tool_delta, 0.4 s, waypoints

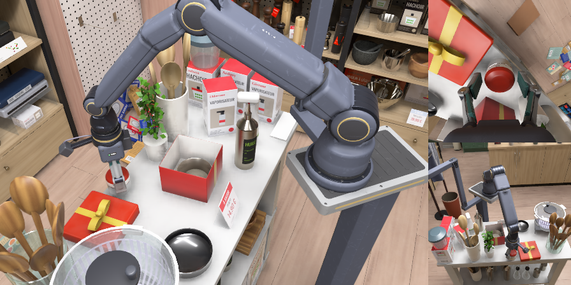R -234 718 643, 0 100 0, -35 0 94, 71. Camera 761, 0 69 73, 100 0 0

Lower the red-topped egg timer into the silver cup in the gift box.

R500500500500500500471
